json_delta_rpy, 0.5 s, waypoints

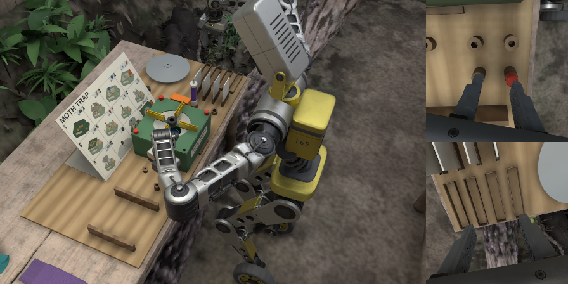R 446 -364 217, 0 0 -100, 100 1 0, 55. L 348 276 96, 1 -1 -100, -97 25 -1, 36. Base. Camera -113 1003 1289, 24 -60 -76, -92 -40 3

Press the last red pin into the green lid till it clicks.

{"right": {"position": {"x": 0.1, "y": 0.8, "z": -0.5}, "rotation": {"roll": -0.2, "pitch": 0.4, "yaw": -0.3}}, "left": {"position": {"x": -21.7, "y": 12.3, "z": -15.0}, "rotation": {"roll": 0.3, "pitch": 0.5, "yaw": -0.2}}}
